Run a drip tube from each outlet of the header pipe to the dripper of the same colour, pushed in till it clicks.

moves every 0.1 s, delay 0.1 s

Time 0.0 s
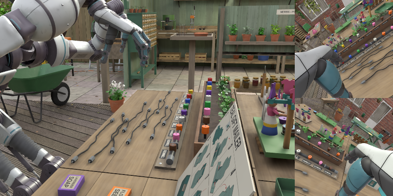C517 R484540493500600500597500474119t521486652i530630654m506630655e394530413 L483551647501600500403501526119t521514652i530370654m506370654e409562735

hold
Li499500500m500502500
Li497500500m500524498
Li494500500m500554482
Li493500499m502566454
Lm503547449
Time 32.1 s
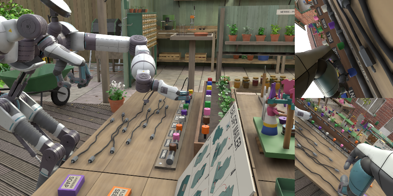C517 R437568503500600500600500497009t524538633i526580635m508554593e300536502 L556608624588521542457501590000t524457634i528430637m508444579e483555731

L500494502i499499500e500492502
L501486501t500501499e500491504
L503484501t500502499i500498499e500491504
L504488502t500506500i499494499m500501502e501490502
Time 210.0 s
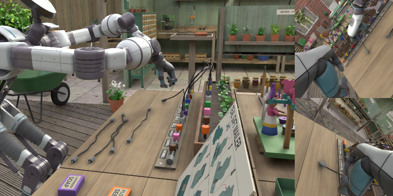C517 R531605639518597484565501576009t524537634i526580636m509554593e449551528 L496568703508598516411500546009t524463633i526420635m508446593e388542787

R505517508 L491498560491494505500
R502507503 L492499553493495504500
R501503500501500500500 L493499544495496503500
L496499530497497502500
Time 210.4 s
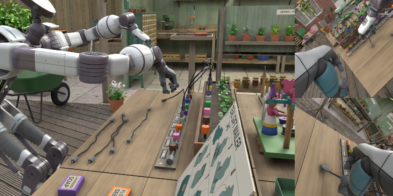C517 R533611642519597484564500577009t524537634i526580636m509554593e450554530 L491568726501600503408500539009t524463633i526420635m508446593e372548790

L498499518498499501500
L499500508
hold
hold
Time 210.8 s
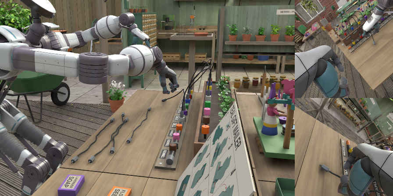C517 R533611642519597484564500577009t524537634i526580636m509554593e450554530 L489567733500600500407500538009t524463633i526420635m508446593e369549791

hold
R496504504500502500500
R491510509501504501500
R486517514501508502500
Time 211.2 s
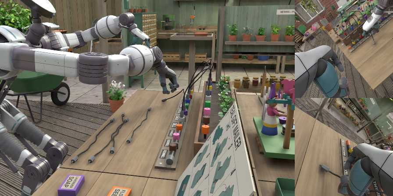C517 R532612643519597484566500575009t524537634i526580636m509554593e450556531 L489567733500600500407500538009t524463633i526420635m508446593e369549791

R485521516502510502500
R487523514502508501500e502512510
R491522509501505501500
R495516505
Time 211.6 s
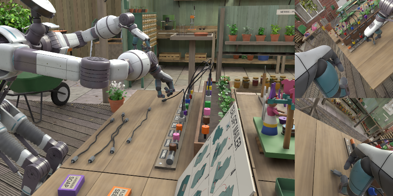C517 R526620648514598485574500568009t524537634i526580636m509554593e451560534 L489568733500600500407500538009t524463633i526420635m508446593e369549791

R498511502500501500500
R500505500
hold
R500500500
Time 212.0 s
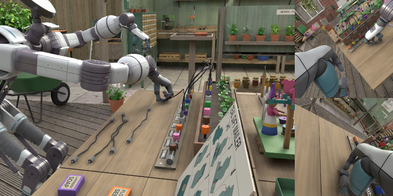C517 R525625649514598485575500566009t524537634i526580636m509554593e450563535 L489567733500600500407500538009t524463633i526420635m508446593e369549791

Rt500501500i500496500
Rt500503500i501495500
Ri501495500
Rt500504500i501495500
Ri500495500
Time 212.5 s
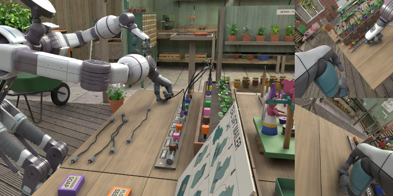C517 R525625649514598485575500566005t524539634i527575636m509554593e450563535 L489567733500600500407500538009t524463633i526420635m508446593e369549791

Rt500504500i500495500
Rt501504497i501495497
Rt502516491i503485491m500500497
Rt504525484i505477483m500499496
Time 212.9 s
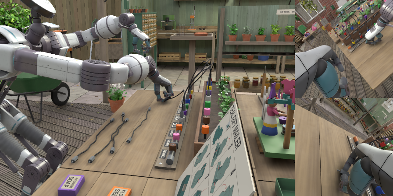C517 R525625649514598485575500566001t524541634i527572636m509554593e450563535 L489567733500600500407500538009t524463633i526420635m508446593e369549791

Rt504527483i505476483m500500496
R500498500t505528484i506475484m500500496
R500496500m500500496
R500491500m500500496
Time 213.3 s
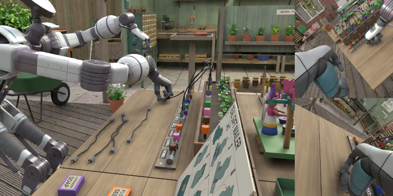C517 R525625649514598485575500566000t523544632i528570634m509554588e450563535 L489567733500600500407500538009t524463633i526420635m508446593e369549791

R500487500m500500496
R500484500
R500485500i506475483m500500496
R500487500e502490500
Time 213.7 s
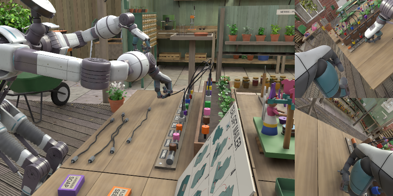C517 R525620649514598485575500566000t522544632i527570634m509554583e451560535 L489567733500600500407500538009t524463633i526420635m508446593e369549791

R500491500
R500494500m500502498
hold
hold
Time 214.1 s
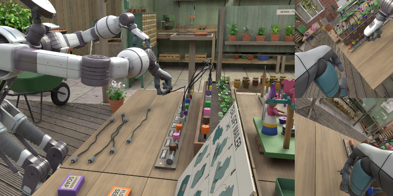C517 R525616649514598485575500566000t522544632i527570634m509555579e451557535 L489567733500600500407500538009t524463633i526420635m508446593e369550791

hold
hold
R501494496
R501486492
R502475485497499497500
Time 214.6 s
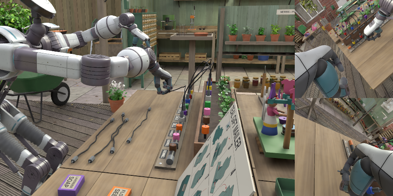C517 R525613648514598485575500566000t522544632i527570634m509556578e451556533 L490568733500600500407500538009t524463633i526420635m508446593e369550791

R502466480493497494500e497473486
R501462477490495490500e496467484
R501464477488494487500e495468485
R501468477486494485500
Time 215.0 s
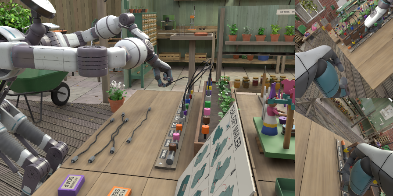C517 R526600639526593476571498570000t522544632i527570634m509556578e450547529 L489567733500600500407500538009t524463633i526420635m508446593e369550791

R502470477486494484500
R503475476487493483500
R504477475488493482500e490483480
R506480473488493481500e488486477
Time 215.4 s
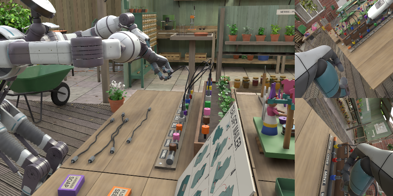C517 R529587629551578463563495577000t522544632i527570634m509556578e447537521 L489568733500600500407500538009t524463633i526420635m508446593e369549791

R508485471489492481500e486493474 L500499500
R513490469490492481500t508527484e485502472
R517495467491492481500e485510473
R524499469491492481500e486514476
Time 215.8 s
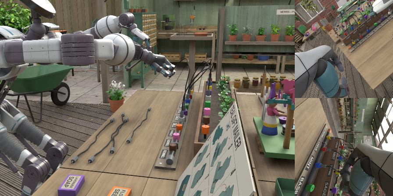C517 R536580615577550461550490586000t523544632i527570634m509556578e440535507 L489567733500600500407500538009t524463633i526420635m508446593e369550791

R531500471492493482500e488518480
R539501474494494485500e492519487
R545503476496495489500e496518493
R549502479498497494500e503511504
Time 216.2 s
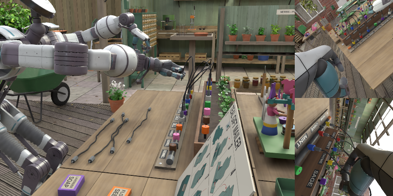C517 R552578604589529465540488591000t523544632i527570634m509556578e437542502 L489567733500600500407500537009t524463633i526420635m508446593e369549791

R551505481e507508510
R549505484e509507514
R545509485e510509516
R536512488e508511514
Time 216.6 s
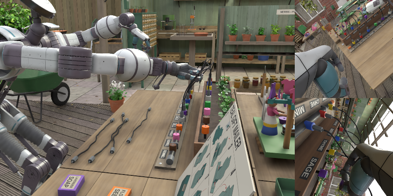C517 R573581597590527465539488591000t523544632i527570634m509556578e440545507 L489567733500600500407500537009t524463633i526420635m508446593e369549791

R526515492t505528484i506474483e507513512
R516513495e504512507
R508509498e502509504
R502505500e501505502
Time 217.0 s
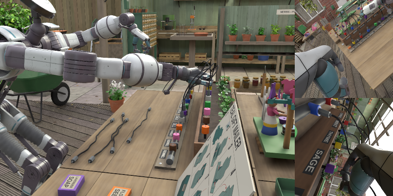C517 R581587594590527466539487591000t522544632i527570634m509556578e442550511 L490567733500600500407500538009t524463633i526420635m508446593e369549791

Re501501501
hold
hold
R500500500502500499500
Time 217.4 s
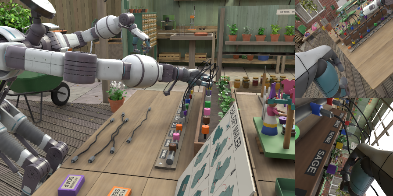C517 R581587594590527466539487591000t521544632i527570634m509556578e442550511 L489567733500600500407500538009t524463633i526420635m508446593e369550791

R498501501503500498500
R498503500
R499504500501500499500
R500503501
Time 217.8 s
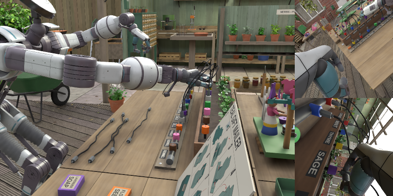C517 R581588594590526466539484591000t521544632i527570634m509556578e441554510 L489567733500600500407500538009t524463633i526420635m508446593e369550790

R499503501
R497502500
R494502499
R494501499
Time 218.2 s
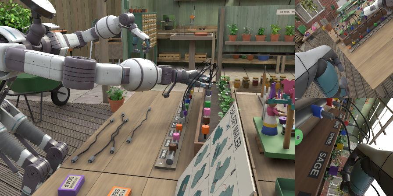C517 R580588595590526466539483591000t521544632i527570634m509556578e441555510 L489567733500600500407500538009t524463633i526420635m508446593e369550791

R495501499
R498501500
R500502500i506473482
R502503500
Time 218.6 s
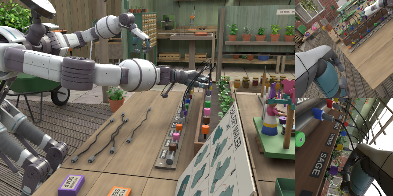C517 R578589594590526466539483591000t520544632i527570635m509556578e440555508 L489567733500600500407500538009t524463633i526420635m508446593e369550790

R503504500
R502505500
R501506499
R501507498
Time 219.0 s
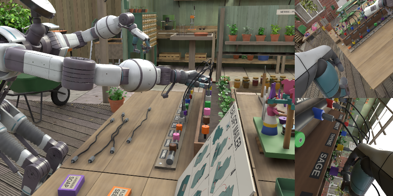C517 R579589595590526466539483591000t519545632i528570635m509556578e441556509 L489567733500600500407500537009t524463633i526420635m508446593e369550791

R501507498
hold
R501507498
hold
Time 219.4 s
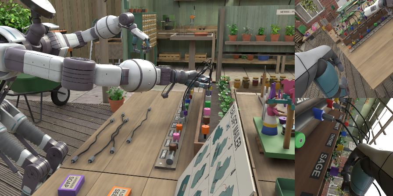C517 R579589595590526466539483591000t518545632i528570635m509556578e441556509 L489567733500600500407500538009t524463633i526420635m508446593e369550791

hold
R501504499e501497501
R501501500e501495501
R501500500
R500500501
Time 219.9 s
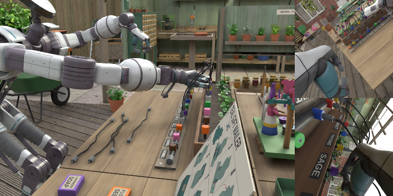C517 R579589595590527466539483591000t519545632i528569635m509556578e441554509 L489567733500600500407500538009t524463633i526420635m508446593e369549790

hold
hold
R501501500
R502502500
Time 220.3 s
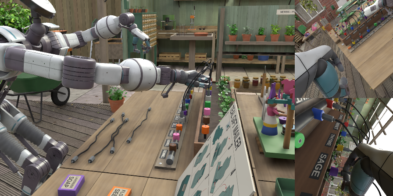C517 R579589595590526466539484591000t519544632i528569635m509556578e441554509 L489567733500600500407500538009t524463633i526420635m508446593e369549791

R502502500
R503502500
R504502501
R504502500
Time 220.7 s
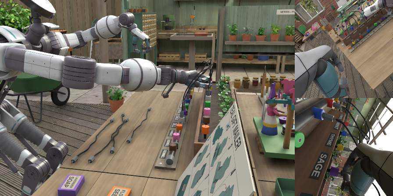C517 R580589595590526466539483591000t519544632i528569635m509556578e441555510 L489567733500600500407500537009t524463633i526420635m508446593e369549791

R504501500
R504501500
R503502500
R501502499
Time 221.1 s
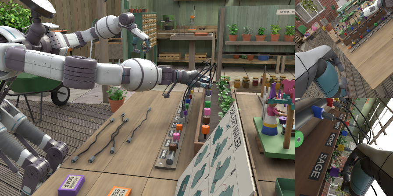C517 R580589595590527466539484591000t518544632i528569635m509556578e442555511 L489567733500600500407500538009t524463633i526420635m508446593e369549791

R498503498
R497504497
R497505496
R498506496
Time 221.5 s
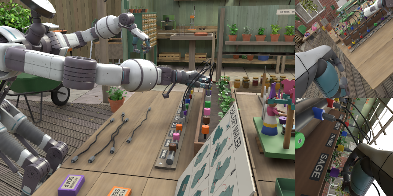C517 R580589596590527466539483591000t518545632i528569635m509556578e441555510 L489567733500600500407500537009t524463633i526420635m508446593e369549791

R499507497
Rt510528483i506473481
R500507497
hold
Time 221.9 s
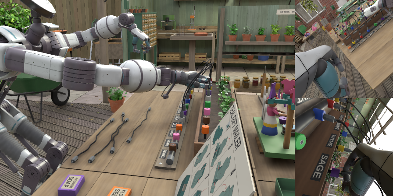C517 R579590596590526466539483591000t518545632i528569635m509556578e441556510 L489567733500600500407500537009t524463633i526420635m508446593e369549791

hold
R500506496
hold
R499506495
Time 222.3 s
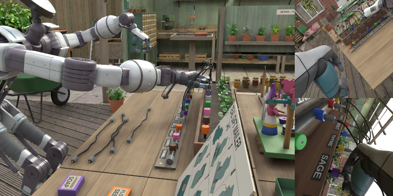C517 R579590596590526466539483591000t517545631i527570635m509556578e441556510 L489567733500600500407500537009t524463633i526420635m508446593e369549791

R499507494
R499508493
R499508493
hold
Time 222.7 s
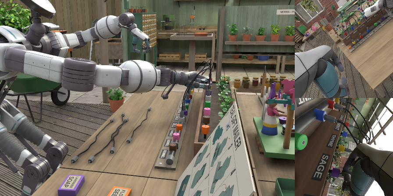C517 R579590595591526467538483591000t517546631i527570635m509556578e441557509 L489567734500600500407500537009t524463633i526420635m508446593e369549791

hold
hold
R500508492
R499509491
R500509491
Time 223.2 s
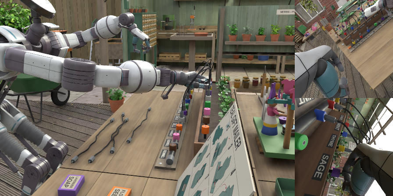C517 R578590595591526467538483591000t516546631i527570635m509556578e440557509 L489567734500600500407500537009t524463633i526420635m508446593e369549791

hold
hold
R500509492
Rt509520489i505477486
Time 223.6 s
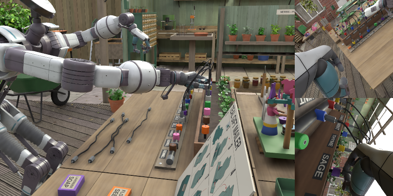C517 R578590595591526467538483591000t516547631i527571635m509556578e440557509 L489567734500600500407500537009t524463633i526420635m508446593e369549791

R501507494t503507497i501491496
R501504496t500499500i500499500
R501502498i500499500
R501498499499500500500t500499500i500499499
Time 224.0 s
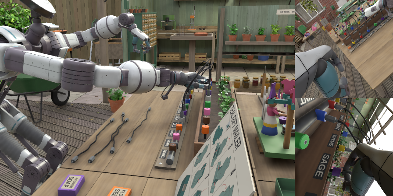C517 R578591594590527466539483591000t516545631i527573636m509556578e440557509 L489567733500600500407500538009t524463633i526420635m508446593e369549790

R501490500495500500500t501499500i500499499
R500483500490501500500t501498500i500501499e505467504
R500482499488501501500t504494500i500505499m500499504
R500485497489500501500t507494501i500505499m500498508
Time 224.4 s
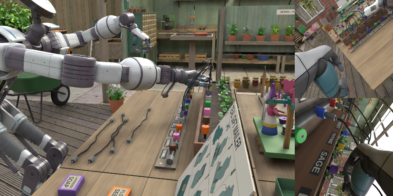C517 R579586594590523463539492592002t516543631i527574636m509556579e442546510 L490567733500600500407500538009t524463633i526420635m508446593e369550790

R500492497493500501500t507496501m500498509
Rt504500501i500501500m500500509
Ri500499500
Rt501502501m500501504
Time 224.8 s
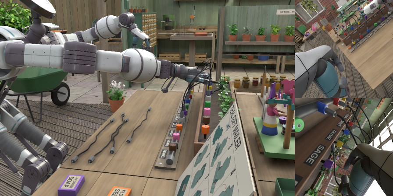C517 R579583593590520461539500592008t523538632i527578635m509554590e442542511 L489567733500600500407500538009t524463633i526420635m508446593e369550790

Rt501504501i500495501
Ri500495500
Rt500504500i500495500
Rt500503500i501495500
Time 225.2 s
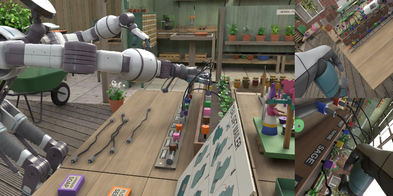C517 R579583593590520461539500592003t524542633i527574636m509555592e442542511 L489567733500600500407500538009t524463633i526420635m508446593e369550791

Rt500503500i501495500
Rt500503500i501495500
Rt500504500i501495500
Rt500504500i501495500
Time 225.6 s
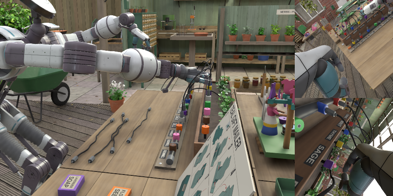C517 R579583593590520461540500592000t524546634i528567636m509555592e442542511 L489567733500600500407500538009t524463633i526420635m508446593e369550790

R500503500t500504500i500495499
R500506501t500500499i500499499
R501508501t500503498i500498498m500500499
R501508500m500500496
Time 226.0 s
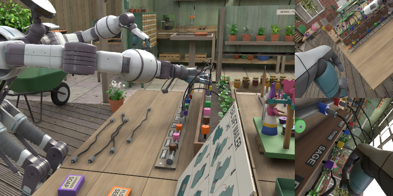C517 R579585594590521461539500592000t524547634i528565636m509555592e442543511 L489567733500600500407500538009t524463633i526420635m508446593e369550790

R501508499
R501507499m500500496
R501505500m500500497
R501503500
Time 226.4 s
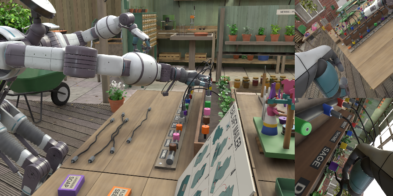C517 R579588593590521461540500592000t524548633i528564635m509555588e443546511 L489567733500600500407500538009t524463633i526420635m508446593e369550790

R500502500
Rt500502499i500499499m500500499
hold
Rt501507497i501493497
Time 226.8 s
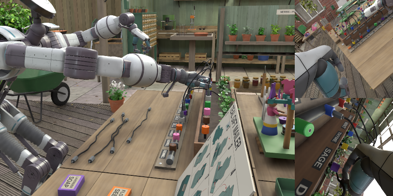C517 R579589593590520461540500592000t524548633i528565635m509555586e443546511 L489567733500600500407500538009t524463633i526420635m508446593e369550790

R500499500t502512494i502488493
R497494501t501504497i501497496m500499502
R493488502500500501500t500490500i498514500m499499505
R488479503503500506500t500480502i496525501m499500507e497469496
R485474503506500512500t500479502i496523502e496451498
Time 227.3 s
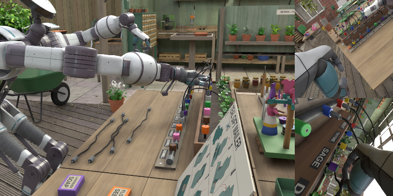C517 R578586594590521461539500592000t524548632i529566634m509554588e442544511 L490567733500600500407500538009t524463633i526420635m508446593e369550790

R486473503507500517500
R488479503509500520500t500495499i499504500
R491484502509500519500e495439515
R494487500508500517500e494440520
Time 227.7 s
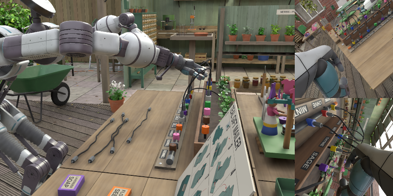C517 R571576595581547465539500592024t524527633i525589635m508555593e439516512 L489567733500600500407500537009t524463633i526420635m508446593e369549791

R494488500507501516500e494449521
R494487500507501515500e495461518
R495489500507502515500e497479511
R496490501507502515500e500497503
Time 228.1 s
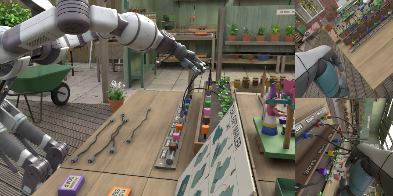C517 R568572595569566470540500592024t524527633i525589635m508555593e437500519 L489567733500600500407500538009t524463633i526420635m508446593e369549791

R494492502507503515500e503512496
R494491501508510515500e504511499
R494490501509517515500e504499509
R494490503509521513500e503489516
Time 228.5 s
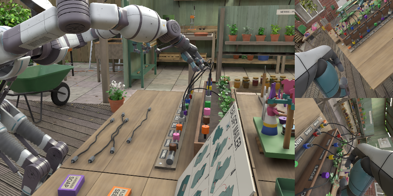C517 R565569596553580472546500589024t524527633i525589635m508555593e438503518 L490567733500600500407500538009t524463633i526420635m508446593e369549791

R495491503509522511500e502485518
R496491502508523509500
R496492500508524507500
R495493501508525505500e502494510
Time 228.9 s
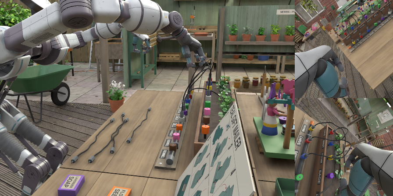C517 R562565597526592471575500566024t524527633i525589635m508555593e439496527 L489567733500600500407500537009t524463633i526420635m508446593e369550791

R495494500507525504500e504503505
R495494500506525503500e505508503
R495494500505525502500e506509504
R494494501503525501500e506505509
